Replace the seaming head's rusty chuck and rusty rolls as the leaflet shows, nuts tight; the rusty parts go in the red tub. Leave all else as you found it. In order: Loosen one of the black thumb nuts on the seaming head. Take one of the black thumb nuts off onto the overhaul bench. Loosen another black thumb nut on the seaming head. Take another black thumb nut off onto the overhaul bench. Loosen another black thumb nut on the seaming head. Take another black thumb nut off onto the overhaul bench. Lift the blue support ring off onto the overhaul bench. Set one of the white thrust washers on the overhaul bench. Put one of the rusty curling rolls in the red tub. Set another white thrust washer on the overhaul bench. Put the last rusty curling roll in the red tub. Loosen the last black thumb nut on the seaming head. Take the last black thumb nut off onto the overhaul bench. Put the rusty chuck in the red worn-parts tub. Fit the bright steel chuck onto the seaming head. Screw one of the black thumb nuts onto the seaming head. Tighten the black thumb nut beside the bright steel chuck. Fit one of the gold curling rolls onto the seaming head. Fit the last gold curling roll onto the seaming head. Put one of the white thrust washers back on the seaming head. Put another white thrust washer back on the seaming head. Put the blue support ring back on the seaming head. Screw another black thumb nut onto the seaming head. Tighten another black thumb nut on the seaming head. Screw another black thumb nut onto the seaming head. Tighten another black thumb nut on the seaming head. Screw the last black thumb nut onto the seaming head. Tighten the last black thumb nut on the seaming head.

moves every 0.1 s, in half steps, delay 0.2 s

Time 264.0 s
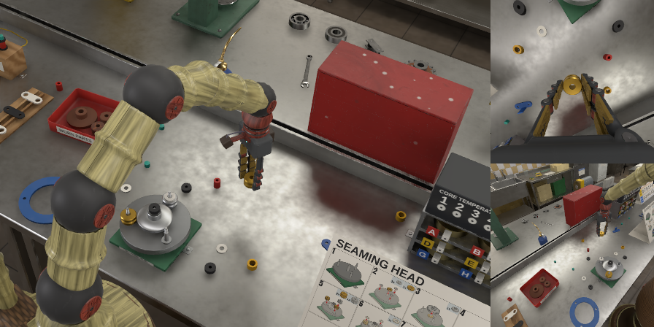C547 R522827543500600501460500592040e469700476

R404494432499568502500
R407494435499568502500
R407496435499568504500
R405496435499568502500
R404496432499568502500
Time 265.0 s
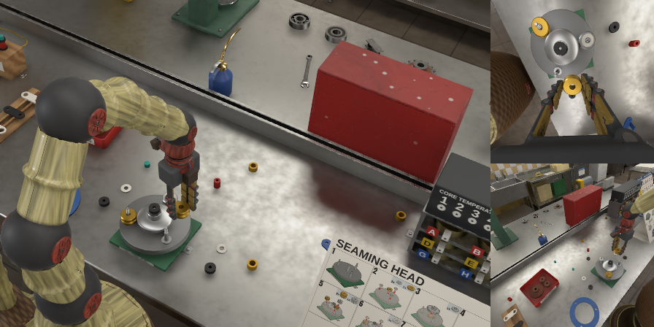C547 R474824510501600501575499566040e439683443

R484522487499524502500
R495520496
hold
R500500496
hold
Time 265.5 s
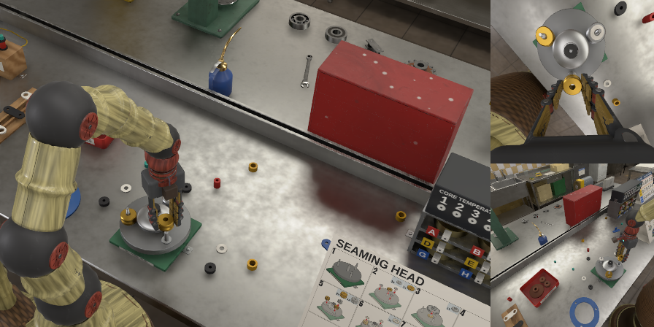C547 R469829507500600500587500550040e438683442

hold
hold
hold
hold
hold
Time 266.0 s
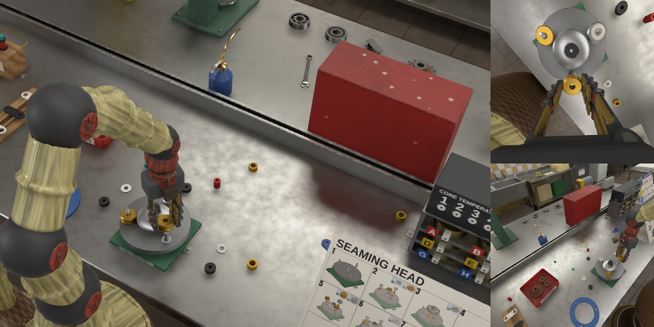C547 R469829506500600500587500550040e438683442

hold
R501498498
hold
R502502501
R500504500
R501512498
R500520496
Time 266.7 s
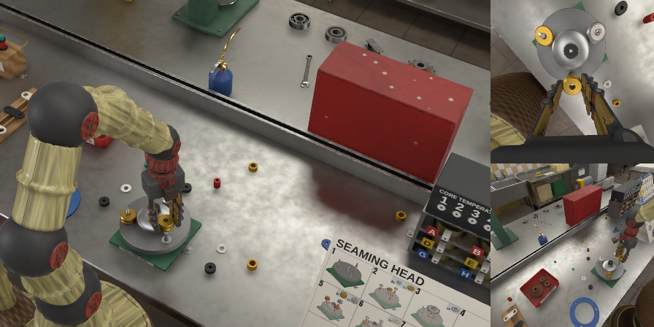C547 R470830507500600500586500550040e439684443

R500522496
R500520496
R501512498
R500510496
hold
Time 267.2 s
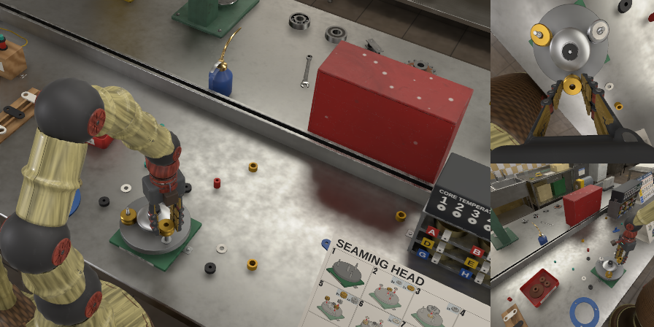C547 R470835507500600500586500550040e441686448

hold
R501496498
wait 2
R501508498
R501520498
R501524498
